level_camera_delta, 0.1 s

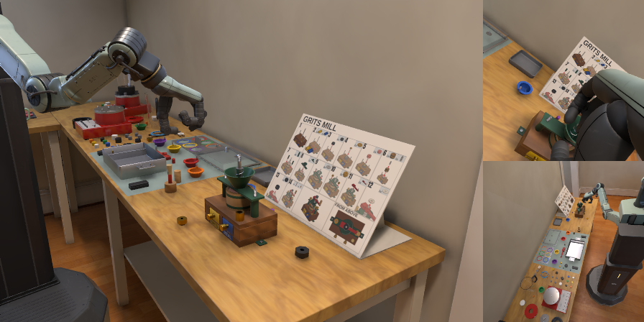R -150 279 1023, 4 100 3, 85 -5 52, 16, tips 23 32 128, 23 81 130, 8 52 90, -13 48 80. Base. Camera 1327, 0 33 94, 100 0 0

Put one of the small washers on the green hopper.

R500500500500500500501t500500500i500500499m500500500r500500499 B506500545
